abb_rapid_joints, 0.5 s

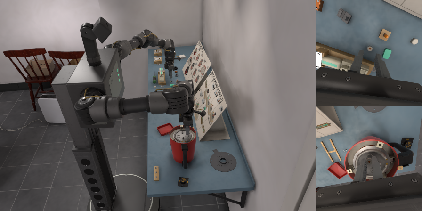R joints 99 7 -113 97 -68 7 -5, 497 -60 198, 0 0 -100, 8 -100 0, 14. L joints 76 67 -123 46 -50 25 -86, 383 757 62, 0 0 -100, 25 -97 0, 30. Torso joints 832. Base. Camera 473 -1154 1219, -9 79 -61, 100 5 -7
T_ROB_R: MoveAbsJ [99.4,6.5,-112.6,96.8,-67.5,6.7,-4.8], vmax, fine, tool0;
T_ROB_R: g_MoveTo 14.2;
T_ROB_L: MoveAbsJ [76.3,67.4,-123.3,45.9,-50.1,25.4,-85.9], vmax, fine, tool0;
T_ROB_L: g_MoveTo 30.0;
Set_torso [832.3];
Set_base [0.0,0.0,0.0];

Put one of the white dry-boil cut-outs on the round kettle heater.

T_ROB_R: MoveAbsJ [98.6,6.6,-113.0,96.6,-67.2,6.1,-5.1], vmax, fine, tool0;
T_ROB_R: g_MoveTo 7.9;
Set_base [0.1,0.0,0.0];
